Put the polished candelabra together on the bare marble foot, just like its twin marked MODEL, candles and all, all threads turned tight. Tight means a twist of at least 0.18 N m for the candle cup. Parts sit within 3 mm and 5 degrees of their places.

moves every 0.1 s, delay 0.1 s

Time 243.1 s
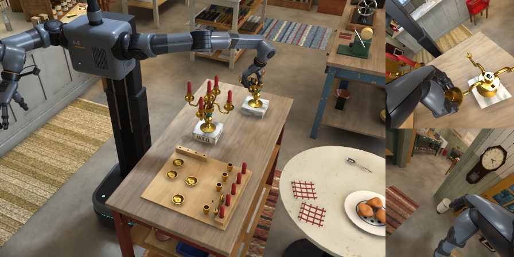C540 R334697509499600501464500407096t517487622i529606623m506607625r482607621e284674595 L583742635532595499593468480036t517479624i526427625m506427625r487460566e511663598

L500500498498445498500
L501500497497445497500
L501500497497445497500
L501500498498445497500
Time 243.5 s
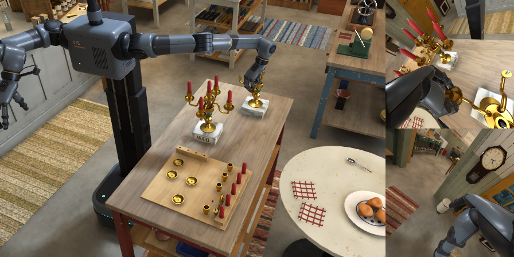C540 R334697509499600501464500407096t517487622i529606623m506607625r482607621e284674595 L582742635526594521576467556036t517479624i526427625m506427625r487460566e513669603

L502500498498446497500
L503500499498446497500
L503500499498445497500
L502500499498445497500
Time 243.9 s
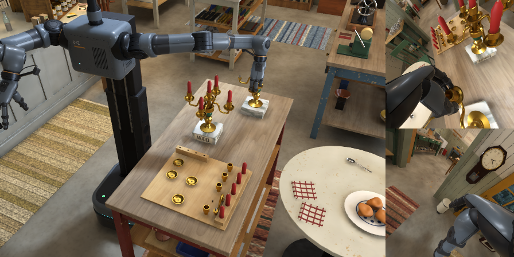C540 R334697509499600501464500407096t517487622i529606623m506607625r482607621e285674595 L583742635506595532508468594036t517479624i526427625m506427625r487460566e512667602

L502499500498446498500
L502499501499452498500
L502500501499460498500
L501500500499476499500
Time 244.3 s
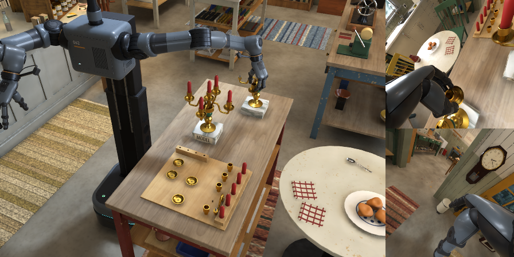C540 R334697509499600501464500407096t517487622i529606623m506607625r482607621e284674595 L583742635486596525439472574036t517479624i526427625m506427625r487460566e510661596

L500500500500492499500
L500500500
hold
Lt500497500i500504500m500503500
Lt500495500i499506500m500506500
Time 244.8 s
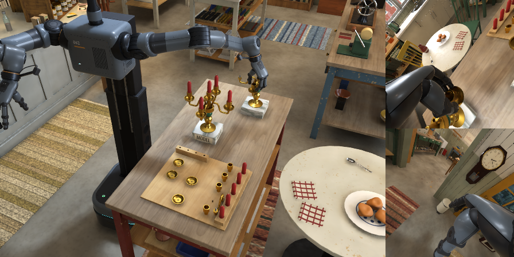C540 R334697509499600501464500407096t517487622i529606623m506607625r482607621e285674595 L583742635484596522429473565036t517479624i526427625m506427625r487460566e508658594

Lt500495500i499506500
L500499500500501500500t500495500i500505500m500506500
L500500500500504501500t500496500
L499500500501517501500t500496499i500503499m500502499
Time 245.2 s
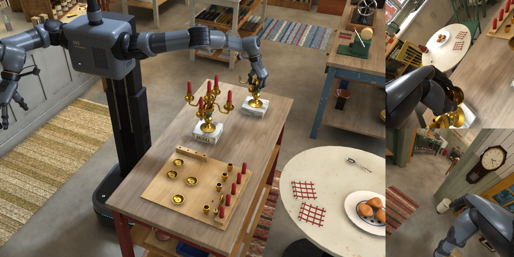C540 R334697509499600501464500407096t517487622i529606623m506607625r482607621e285674595 L583742634484596523429473565025t517475624i525434625m506433625r487460566e508658594

L499500500501533501500t501490497i500506498m500504498r500500498
L498500500501545502500t501486496i499508497m500506497r500500497
L498500500502552502500t501488497i499507498m500505498e507520511
L498500501502554502500t501488497i499508498m500506498r500500497
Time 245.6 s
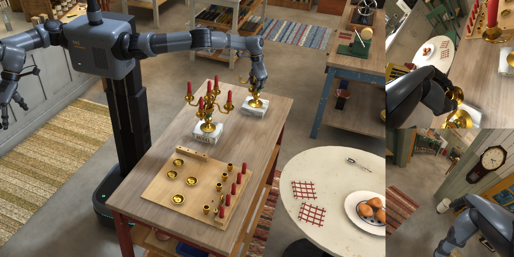C540 R334697509499600501464500407096t517487622i529606623m506607625r482607621e285674595 L583742634494595530465470589021t517473623i525435624m506435624r487460565e510662598

L497501500501555503500r500500497
L497499502502555503500
L498500503502555503500r500500497
L499500503502554502500
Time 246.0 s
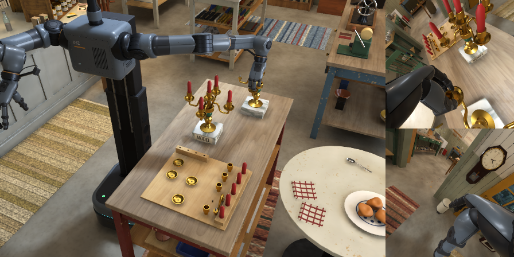C540 R334697509499600501464500407096t517487622i529606623m506607625r482607621e285674595 L582742635517594529543467584021t517473623i525435624m506435624r487460561e512669602

L499500503502554502500t500489497i499507498m500505498r500499497
L500499503502555502500
L500500503502555502500i500506499m500504499r500499498
L501500503502555502500t501490498r500499499
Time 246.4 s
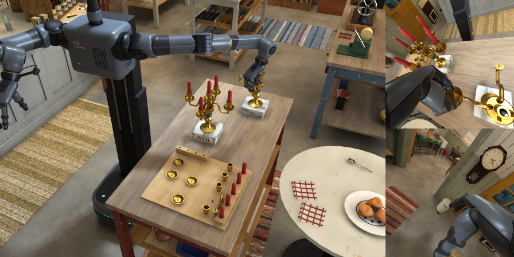C540 R334697509499600501464500407096t517487622i529606623m506607625r482607621e284674595 L582742635531594511591467524021t516473623i525435624m506435624r487459558e512668602

L502500503502555502500
L502499502502555502500r500499499
L502500502502555502500t501491498r500499499
L503500502502555502500t500492498m500504499
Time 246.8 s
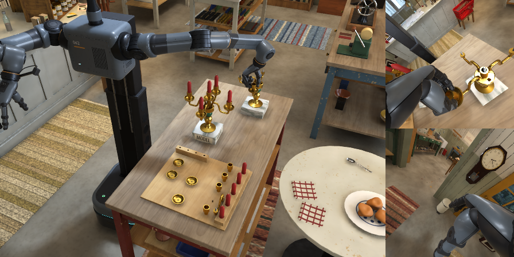C540 R334697509499600501464500407096t517487622i529606623m506607625r482607621e285674595 L583742635528595488579470446021t517473623i525435625m506435624r487458557e510661596

L503500500502555502500t498493499i500504499m500504499
L503500499502554502500t497494498i500503499m500503499
L502500498501553502500t497495499i500501500r500500501
L502500498501550501500t497497499i500499500
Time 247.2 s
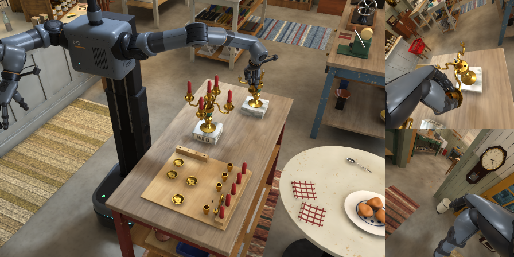C540 R334697509499600501464500407096t517487622i529606623m506607625r482607621e285674595 L584742636509597476514475404019t519471623i525438624m506434625r486457556e505653591

L502500498501545501500t497499500i500500499r500501502
L501500498501538501500
L500500498501530501500i500502500m500505499r500501502
L499500499500517500500t498498500m500505499
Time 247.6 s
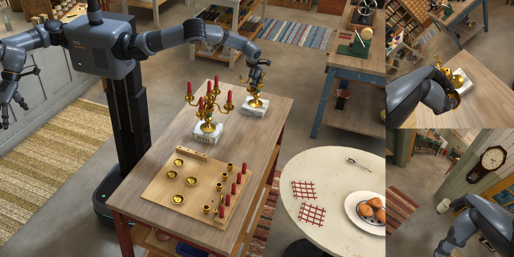C540 R334697509499600501464500407096t517487622i529606623m506607625r482607621e285674595 L584742635490597480451478416017t517470623i525439623m506434625r487458558e503649590

Lt499497499
L499501500i500501500
Lt499499499m500503499r500500501
Lr500500502
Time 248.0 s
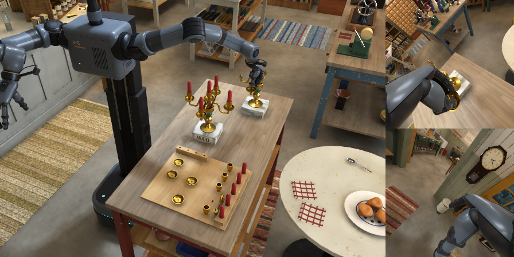C540 R334697509499600501464500407096t517487622i529606623m506607625r482607621e284674595 L584742635487598482439478424015t516470623i525440624m506436625r487459559e503648590

Lt500501500i500499500m500502499r500501503
Lr500500502
Li500499500m500501500r500500499
L499500500500499500500m500499500
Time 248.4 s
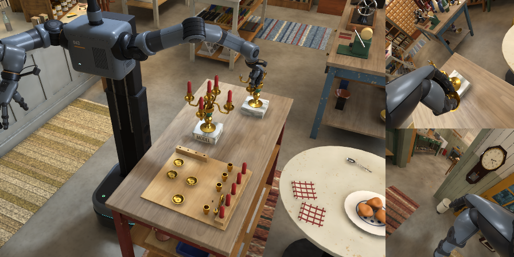C540 R334697509499600501464500407096t517487622i529606623m506607625r482607621e285674595 L584742635487598482439478424017t516471623i525439624m506436624r487459562e503648590

Lt500501500i500499500m500498500
L500500500500499500500t500502500i500498500m500498500
L500499500502495498500t500503500i500497500m500497500
L499499499504490497500t500506500i501492500m500494500r500500501
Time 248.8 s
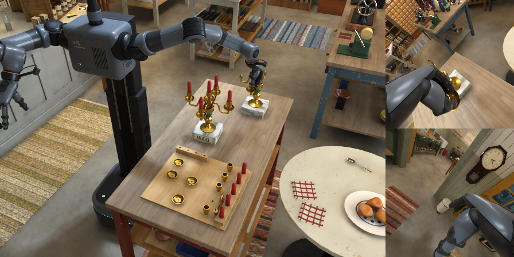C540 R334697509499600501464500407096t517487622i529606623m506607625r482607621e285674595 L584742635488598482441479422020t516472623i525438624m506433625r487459560e503648590

L499500499505483496500i501492500r500501503
L499500499505475496500i501493500r500501505
L499500499504468497500i500496501m500499500r500501505
L499500500505462498500
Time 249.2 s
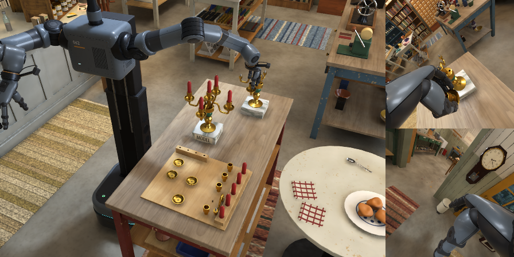C540 R334697509499600501464500407096t517487622i529606623m506607625r482607621e285674595 L584742634499599486466486407032t516477623i526430624m506428625r487460564e502647588

L499500501505460499500t500501501r500500502
L499500500505461500500
L500500499505464500500m500502500
L500500499505467501500
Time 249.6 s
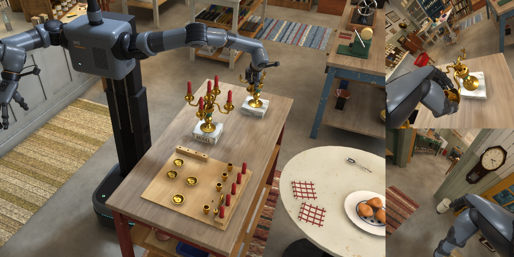C540 R334697509499600501464500407096t517487622i529606623m506607625r482607621e285674595 L584742635507600494522493403035t516478624i526428625m506427625r487460566e505654590

L500501499505471502500
L500501499504477502500
L500501500502487502500
L500500500
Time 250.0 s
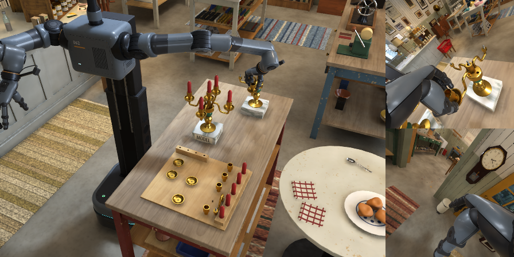C540 R334697509499600501464500407096t517487622i529606623m506607625r482607621e284674595 L584743635506600503558499419034t516478624i526428625m506428625r487460566e511664598

hold
hold
Lt501496500i500504500m500504500
Lt501494500i499506500m500506500
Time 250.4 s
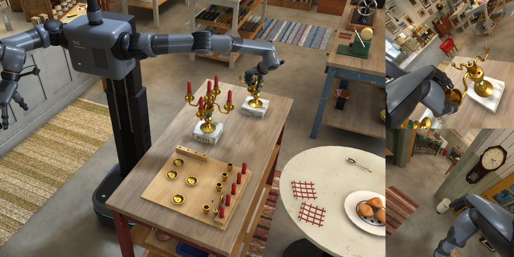C540 R334697509499600501464500407096t517487622i529606623m506607625r482607621e285674595 L583743635505600503559500419034t516478624i526428625m506428625r487460566e511666599

L500500500500501500500t500494500i499506500
L500500500500503500500t500495500i500505500m500506500
L500500500500510500500t500495499i500503499m500503499
L500500499500518500500t501491497i500504498m500505497r500500497
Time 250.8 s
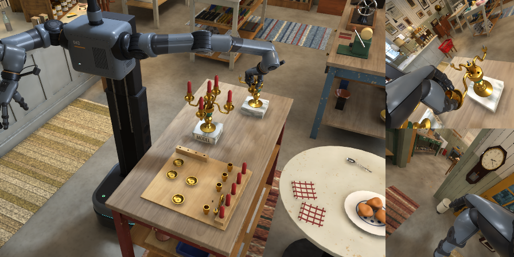C540 R334697509499600501464500407096t517487622i529606623m506607625r482607621e285674595 L584743635505600503556500417022t517473624i525435625m506434625r487460566e511665599

L499500499501526501500t501494498i500502499m500503498
L499499500501532501500r500500497
L500499499501536501500t499493498i500503499m500504499r500500497
L500499499501539501500t498490497i500505499m500507498r500500497
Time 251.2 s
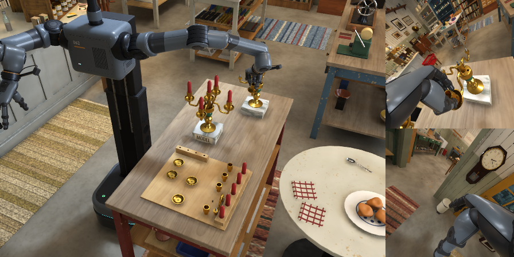C540 R334697509499600501464500407096t517487622i529606623m506607625r482607621e285674595 L584743634505600502517501402019t519470623i525436624m506434624r487460563e507656592

L499499499502540502500t498488497r500500497
L499500499502538501500t498489497i500504499m500509497r500500497
L499500499501533501500i500503499m500511496
L499500499500526501500t497493498m500509497r500499498
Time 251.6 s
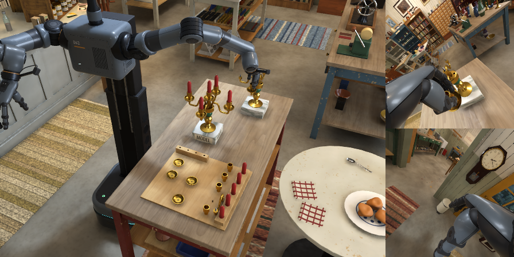C540 R334697509499600501464500407096t517487622i529606623m506607625r482607621e285674595 L584742634505600503461505408013t519466622i525441623m506433625r487460560e501647586

L499500500500514500500t497496499i500501500r500499498
Lt497497499i500499500m500508497
L500500501500501500500t497498500i500499501m500507498r500499499
Lt497500500i500497501m500506498r500499499
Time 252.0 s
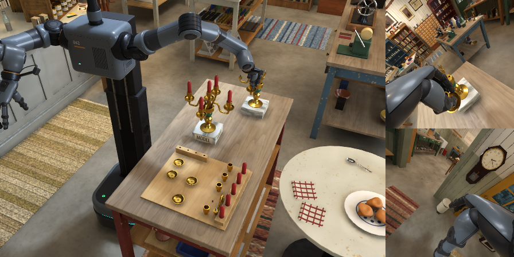C540 R334697509499600501464500407096t517487622i529606623m506607625r482607621e285674595 L583742634505600503445505417012t518466622i525442623m506434625r487459557e499643587

Lt497502501i500496502m500504499r500499500
Lt498501500i500498501m500503499
Lt500499500i500501500m500501500
L499500499500498500500t501499499i500502499m500499500r500501500
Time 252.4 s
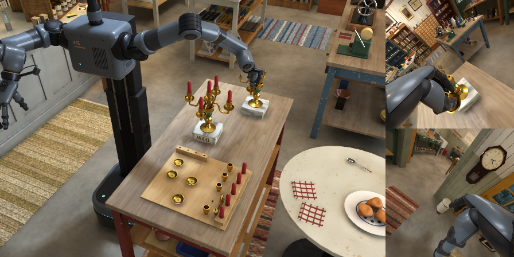C540 R334697509499600501464500407096t517487622i529606623m506607625r482607621e285674595 L584742634505600503444505417016t517469623i525438624m506434625r487458557e499643587

L499500499500490499500t501500499i500501499
L500500500499480499500t500501500i500498500m500498500
L501500501499470499500t500502500i500497500m500498500
L501500501499464499500t500506500i501493500m500495499r500500501
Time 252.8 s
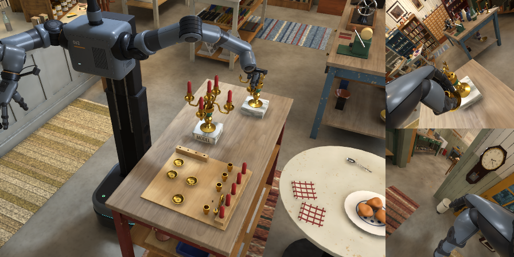C540 R334697509499600501464500407096t517487622i529606623m506607625r482607621e284674595 L583742634505600502463504407018t518469623i525439624m506431625r487459557e500645586

L500500501499461499500t500508501i501492501m500495499r500501505
L500500501499460499500t499507501i501492501
L500500501499462499500m500499500r500501506
L500500501499465499500i500497500m500501500r500500505
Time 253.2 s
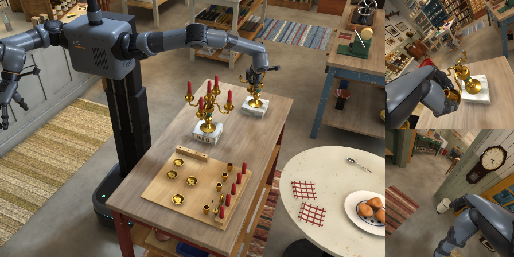C540 R334697509499600501464500407096t517487622i529606623m506607625r482607621e284674595 L584743634505600503521502402032t517477624i526430624m506425625r487460562e506654590

L500500501499471499500t500501500r500500504
L500500500499477499500
L499500500499487500500t500501500m500501500
hold
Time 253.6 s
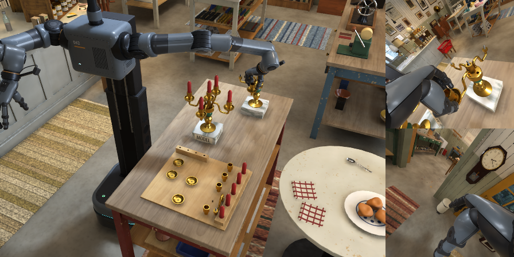C540 R334697509499600501464500407096t517487622i529606623m506607625r482607621e285674595 L584743635505600503558500419034t517478624i526429624m506426625r487460566e511665598

Lm500501500
Lm500502500
Lt500497500i500501500m500503500
L501500500t500495500i500504500m500505500
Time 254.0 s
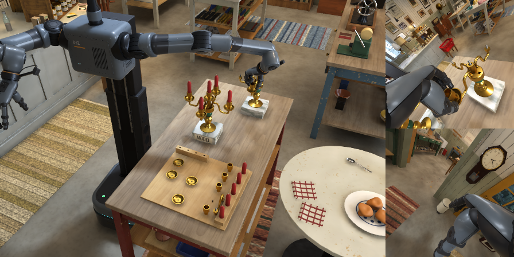C540 R334697509499600501464500407096t517487622i529606623m506607625r482607621e285674595 L583743635505600503559500419034t517478624i526428624m506428625r487460566e511666600

L501500500500500499500t500495500m500505500
Lt500495500i500504500m500505500
L500499500500502500500t500496500i500504500m500505500
L500499500500510501500i500504500m500504500
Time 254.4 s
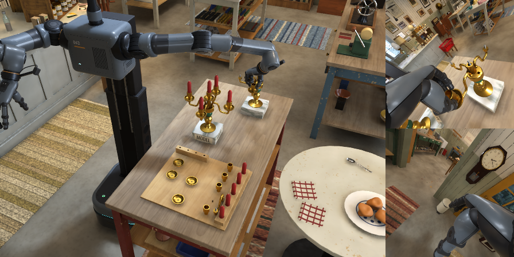C540 R334697509499600501464500407096t517487622i529606623m506607625r482607621e285674595 L584743635505600503559499419023t517473624i525433624m506433625r487460566e511665599

L500500499501518501500t500497499i500501500m500502499
L499500499501526501500t501489497i500502499m500505498r500500498
L499500499501532501500t501484495i500505498m500507497r500500497
L500499500501536501500t500489497i500504499m500506498
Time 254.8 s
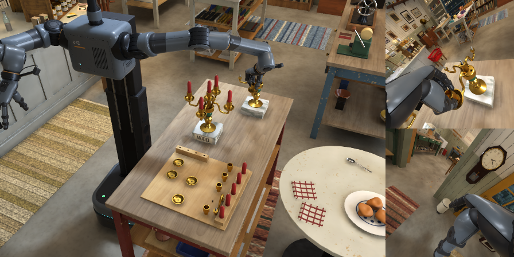C540 R334697509499600501464500407096t517487622i529606623m506607625r482607621e285674595 L584743634505600502531501405019t518470623i525435624m506434625r487460565e509659594

L500499500501539501500t499490497m500507497r500500497
L499500499501540501500t498494498i500501500m500506498r500500497
L500500499502539501500t497494498e487478495
L501500499501533501500t496493498i500502500r500500497
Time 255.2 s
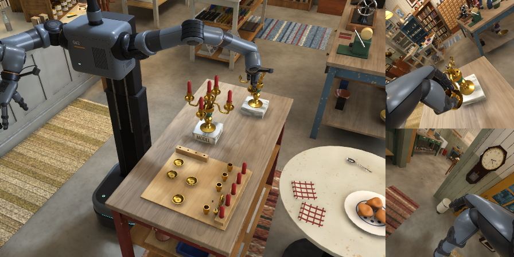C540 R334697509499600501464500407096t517487622i529606623m506607625r482607621e285674595 L583742634505600503473504404018t520469623i525436624m506433625r487460561e502649587

L500500500500525501500t497492498i500502499m500508497
L500499501501514500500t497491497r500499497
Lt499493498
L500500500500501500500m500508497
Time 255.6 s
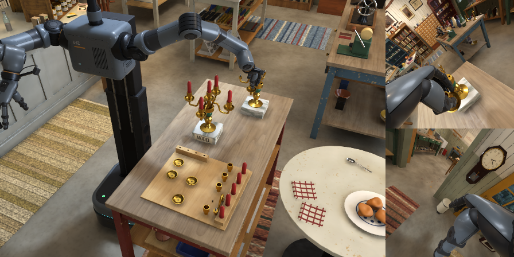C540 R334697509499600501464500407096t517487622i529606623m506607625r482607621e285674595 L583742634505600503445505417015t517467622i525439623m506434625r487459558e499643588

Lt499499500i500498501m500506498r500499499
Lt499500500r500498499
Li500498501r500499500
Lm500504499
Lt500499500i500501500m500501500
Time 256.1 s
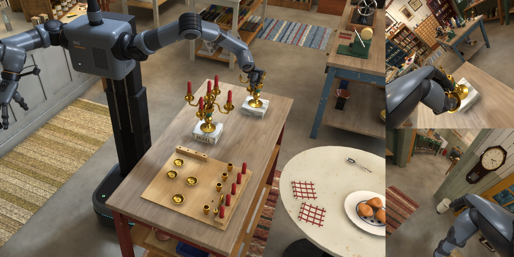C540 R334697509499600501464500407096t517487622i529606623m506607625r482607621e285674595 L584742634505600503445505417017t517469623i525437624m506434625r486457557e499643588

L499500500500497499500i500500499m500499500r500501500
L500500500499489499500t500501500i500499500m500498500
L500500501499479499500t500502500i500498500m500498500
L500501501499469499500t500503500i500497501m500498500
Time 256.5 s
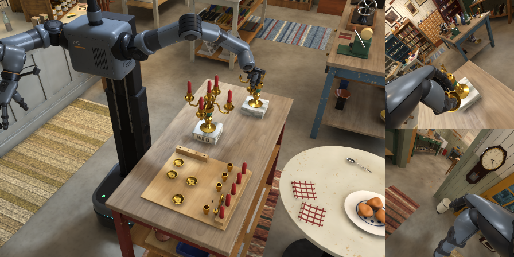C540 R334697509499600501464500407096t517487622i529606623m506607625r482607621e285674595 L584742634505600502455504411019t517469623i525436623m506432625r487458557e499644587

L500500501499463499500t500506500i500495500m500496499r500500502
L500500501499461499500t500506500i500495500r500501505
L500500501499461499500t500506500i500495500m500497499r500501505
L500500500499463499500i500497501r500501506
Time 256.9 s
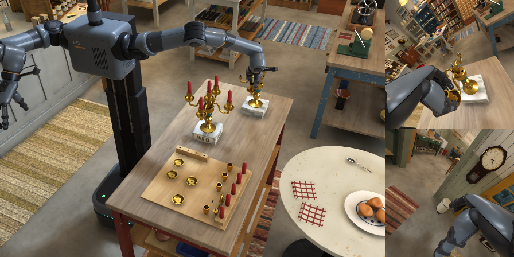C540 R334697509499600501464500407096t517487622i529606623m506607625r482607621e285674595 L584742634506600503508502400030t517475623i526431624m506427624r487459560e504652589

L500500500499466499500t500502501i500498501m500501500r500500505
L500500501499471499500
L500500501499478500500r500500502
L499500500499488500500
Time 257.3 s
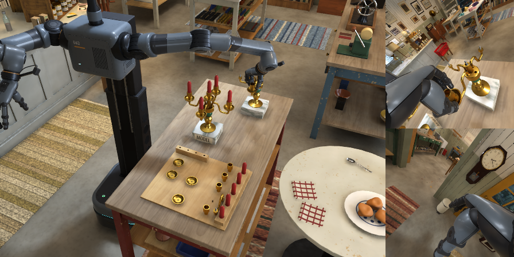C540 R334697509499600501464500407096t517487622i529606623m506607625r482607621e285674595 L584743635505600503554500416034t517478624i526429625m506427624r487459566e510663596

hold
hold
Lt500496500i500504500m500503500
Lt500494500i500505500m500505500
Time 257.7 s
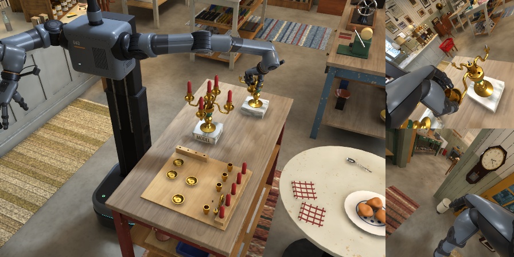C540 R334697509499600501464500407096t517487622i529606623m506607625r482607621e285674595 L583743634505600503559499419033t517478624i526429625m506427624r487460566e511666599

Li500505500
L501500500500502500500t500495500i500505500m500505500
L501500500500510500500m500505500
L500500500500519501500t500499500i500501500m500501500
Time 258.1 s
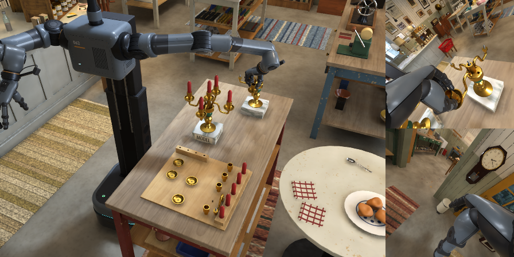C540 R334697509499600501464500407096t517487622i529606623m506607625r482607621e285674595 L584743635505600503556499417022t517472624i525435625m506432625r487460566e511665599

L499499499501526501500t500494498i500502499m500502499r500500499
L499499499502532501500t500489496i500504498m500503498r500500497
L499500499501536501500t500490497
L500500499501538501500m500505498r500500497
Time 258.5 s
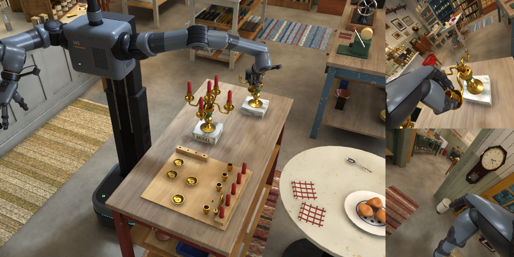C540 R334697509499600501464500407096t517487622i529606623m506607625r482607621e285674595 L584743634505600503517502401018t518469623i525436624m506432624r487460565e507657592

L500499500502539501500t500490497i500505499m500507497r500500497
L499499500502539501500t499488497m500509497
L499499500501533501500t499490497i500503499r500500497
L500499500500525501500i500503499m500509497r500500497
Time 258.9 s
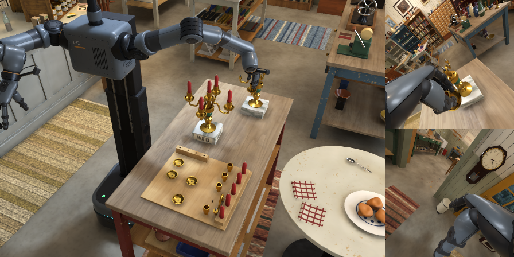C540 R334697509499600501464500407096t517487622i529606623m506607625r482607621e285674595 L583742634505600503460505408013t519466622i525441623m506432624r487460561e500647586

L500500500500514500500t498494498i500501500
Lt499496499r500499497
Lt499499500i500498501m500506498
L500500500500500500500t499503501i500497502m500503500
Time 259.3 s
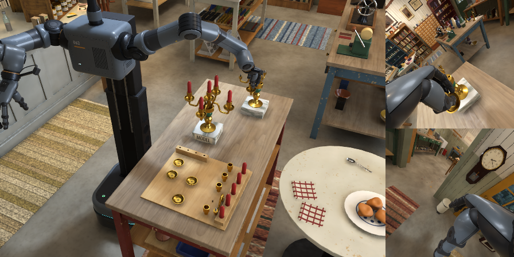C540 R334697509499600501464500407096t517487622i529606623m506607625r482607621e285674595 L584742634505600503445505417009t518464622i525442623m506435624r487459558e499643587

Lt498504501i500496501m500501500r500499501
Lr500500502
Lt499501500i500499500m500502499r500500503
L499500500
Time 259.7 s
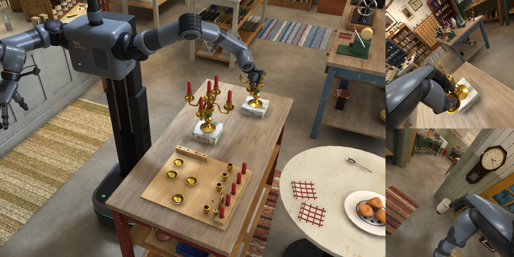C540 R334697509499600501464500407096t517487622i529606623m506607625r482607621e285674595 L584742634505600503445505417015t517468623i525438624m506434624r487458559e499643587

Lm500501500r500500499
L499500500500499500500m500499500
L500500500500492500500t500501500i500499500
L500500500499483500500t500502500i500498500m500498500
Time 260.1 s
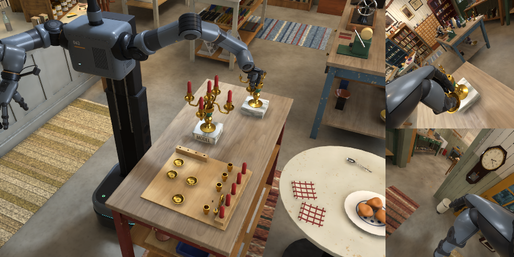C540 R334697509499600501464500407096t517487622i529606623m506607625r482607621e285674595 L584742634505600503446505416015t517467623i525438624m506433624r487459558e499643587

L500500501499472499500t500503500i500497500m500498500
L500500501499464499500t500506500i501494500m500496500
L500500501499461499500t500508501i501493501m500494500r500501504
L500500500499461499500t500507501i501494501m500495500r500501505
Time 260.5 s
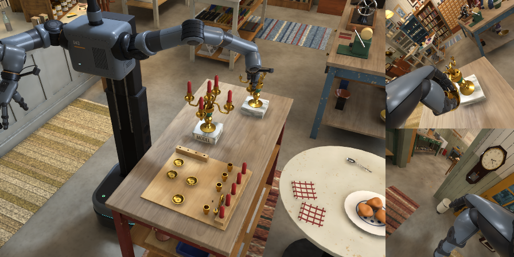C540 R334697509499600501464500407096t517487622i529606623m506607625r482607621e285674595 L584742634505600502488503401024t517472623i525434624m506428625r487459558e502649587

L500500500499462499500m500496500r500501506
L500500501499464499500t500503500i500498500r500500505
L500499501499469499500
L500500500499475499500m500502500r500500502
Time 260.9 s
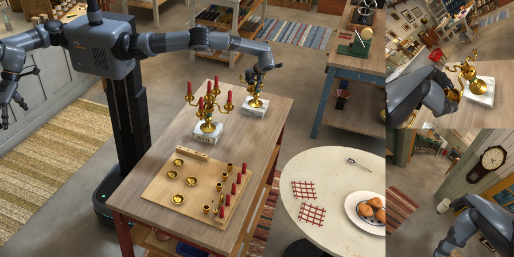C540 R334697509499600501464500407096t517487622i529606623m506607625r482607621e285674595 L584743635505600503543500410035t517478624i526429625m506423625r487460565e509660594

L499500500499485500500r500500501
hold
L500500500500499500500
hold
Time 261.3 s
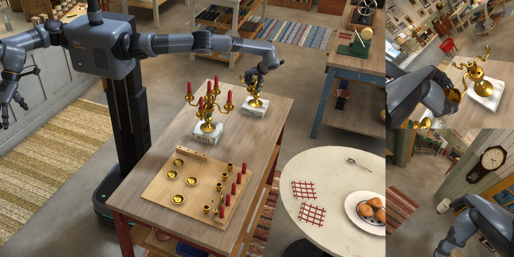C540 R334697509499600501464500407096t517487622i529606623m506607625r482607621e285674595 L583743635505600503559499419035t517478623i526429625m506425625r487460566e511666599

hold
hold
Lt500498500i500504500m500503500
L500500500500501500500t500496500i499506500m500509500
Lt500496500m500511500
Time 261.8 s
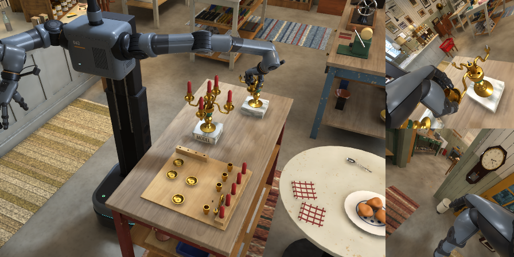C540 R334697509499600501464500407096t517487622i529606623m506607625r482607621e285674595 L584743635505600503559500419033t517478623i526430625m506426625r487460566e511666600

L499500500500502500500t500496500i500505500m500506500
L500500500500509500500t500497501m500504500
L500500499500518500500t500496500m500501500
L500499499501526501500t500497499i500503499m500503499
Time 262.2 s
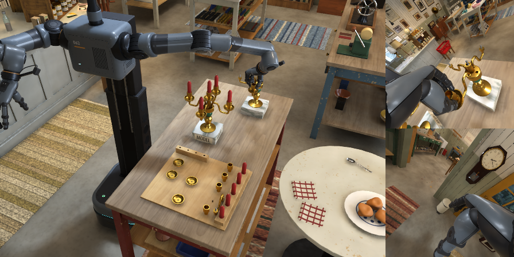C540 R334697509499600501464500407096t517487622i529606623m506607625r482607621e285674595 L584743635505600503551500414022t517474624i525436625m506434625r487460566e511664598

L500499500501532501500t501490497i500506498m500506497r500500498
L499500500501536501500t501487496i499508498m500508497r500500497
L499499499501539501500t500489497i499507498m500506498
L500499499502540501500t499489497m500507498r500500497
